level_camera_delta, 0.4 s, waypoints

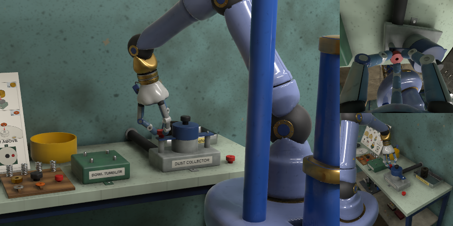R -21 406 1603, 23 97 10, 97 -23 3, 22, tips 0 -18 145, 17 10 147, -16 11 146. Base. Camera 521, 0 22 98, 100 -1 0

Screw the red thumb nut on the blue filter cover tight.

R500501500515557505486t500506498i489493495m508489495 B500500500
